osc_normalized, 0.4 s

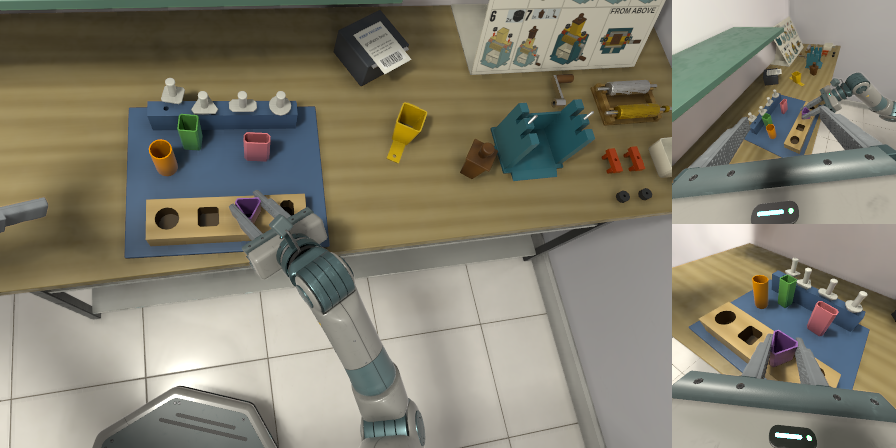R 623 -9 920, 54 61 -58, 75 -66 0, 40. L 492 230 1219, 64 -57 -51, -65 -76 4, 128. Base. Camera 318 -108 1773, 34 -7 -94, 22 -96 16

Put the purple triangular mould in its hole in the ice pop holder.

[0.000, 0.000, 0.000, -0.004, 0.003, -0.001, 0.10, 0.000, 0.000, 0.000, 0.000, 0.000, 0.000, -1.00, 0.000, 0.000, 0.000]
